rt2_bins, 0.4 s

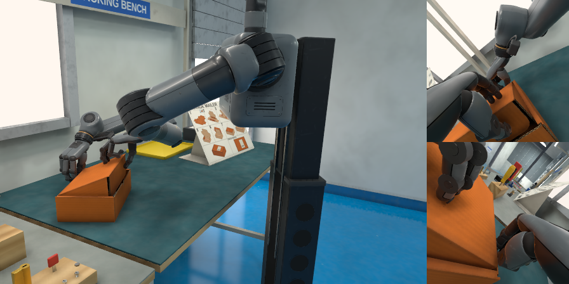R 622 -151 877, 6 16 -99, 39 91 17, 0, tips 16 40 123, 24 52 124, 6 50 124, -13 41 61. L 474 -137 944, 30 -2 -96, -95 4 -30, 50, tips 17 -15 124, 27 -81 125, 6 -83 125, -13 -40 67. Base. Camera 276 970 1299, -12 -96 -24, -99 11 4

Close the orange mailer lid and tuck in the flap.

0 128 128 128 128 128 128 255 128 128 128 128 128 128 128 128 128 128 128 128 116 128 117 128 156 128 143 127 132 128 128 129 128 128 128 128 128 128 127 128 128 128
